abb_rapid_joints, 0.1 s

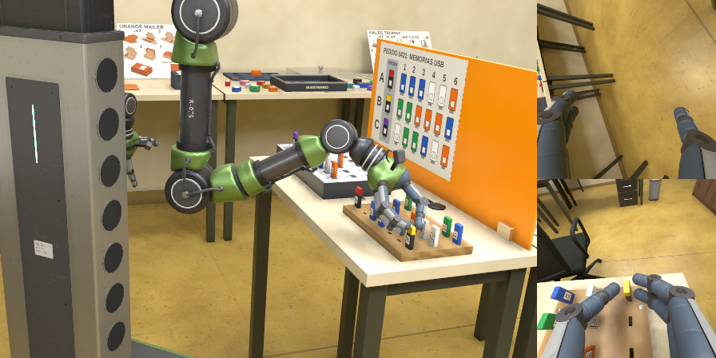R joints 74 -10 130 164 58 -46, 83 -676 827, -56 -56 -61, -68 73 -5, 17, tips 0 -17 145, 12 17 146, -12 17 146. L joints 0 -8 119 0 -104 0, 510 221 700, 72 0 -69, -69 0 -72, 126, tips 0 75 145, 12 -74 147, -12 -74 147. Torso joints 458. Base. Camera -1029 -807 1263, 89 34 -31, 38 -93 5
T_ROB_R: MoveAbsJ [74.2,-9.7,129.6,163.8,57.7,-45.6], vmax, fine, tool0;
T_ROB_R: g_MoveTo 17.0;
T_ROB_R: Set_thumb [0.0,-17.5,145.4];
T_ROB_R: Set_index [11.5,16.5,146.3];
T_ROB_R: Set_middle [-11.5,16.7,146.3];
T_ROB_L: MoveAbsJ [0.1,-8.4,118.6,0.1,-104.0,-0.1], vmax, fine, tool0;
T_ROB_L: g_MoveTo 126.1;
T_ROB_L: Set_thumb [0.0,75.2,145.4];
T_ROB_L: Set_index [11.5,-74.1,146.5];
T_ROB_L: Set_middle [-11.5,-74.1,146.5];
Set_torso [457.7];
Set_base [0.0,0.0,0.0];

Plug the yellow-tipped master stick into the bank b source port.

T_ROB_R: MoveAbsJ [74.2,-10.8,127.7,163.3,54.7,-44.8], vmax, fine, tool0;
T_ROB_R: g_MoveTo 17.3;
T_ROB_R: Set_thumb [0.0,-17.7,145.4];
T_ROB_R: Set_index [11.5,16.6,146.3];
T_ROB_R: Set_middle [-11.5,16.2,146.2];
Set_base [-0.2,-0.2,0.0];
